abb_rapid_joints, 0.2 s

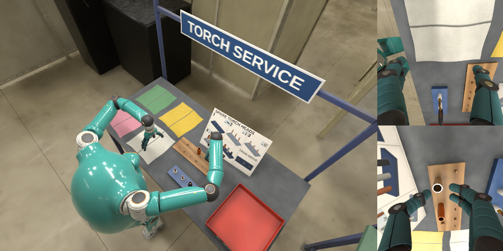R joints 84 57 -66 80 90 -92 -140, 541 -255 969, 0 0 -100, -100 1 0, 35, tips 0 -27 146, 12 25 146, -12 26 147. L joints 82 49 -58 123 -88 99 84, 341 94 988, -1 -1 -100, 100 -10 -1, 126, tips 0 75 145, 12 -74 147, -12 -74 147. Torso joints 483. Base. Camera 6 -566 2166, 41 41 -82, 70 -71 0
T_ROB_R: MoveAbsJ [83.5,57.5,-65.8,79.7,89.9,-91.9,-139.9], vmax, fine, tool0;
T_ROB_R: g_MoveTo 35.5;
T_ROB_R: Set_thumb [0.0,-27.0,145.5];
T_ROB_R: Set_index [11.5,25.2,146.2];
T_ROB_R: Set_middle [-11.5,26.1,146.7];
T_ROB_L: MoveAbsJ [82.0,49.5,-58.3,123.1,-88.0,99.0,84.3], vmax, fine, tool0;
T_ROB_L: g_MoveTo 126.1;
T_ROB_L: Set_thumb [0.0,75.1,145.5];
T_ROB_L: Set_index [11.5,-74.0,146.6];
T_ROB_L: Set_middle [-11.5,-74.0,146.6];
Set_torso [482.9];
Set_base [0.0,0.0,0.0];

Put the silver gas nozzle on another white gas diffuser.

T_ROB_R: MoveAbsJ [83.7,56.2,-66.0,77.3,89.3,-91.5,-141.0], vmax, fine, tool0;
T_ROB_R: g_MoveTo 35.4;
T_ROB_R: Set_thumb [0.0,-27.1,145.5];
T_ROB_R: Set_index [11.5,25.3,146.0];
T_ROB_R: Set_middle [-11.5,25.9,146.6];
Set_base [-0.2,0.0,0.0];
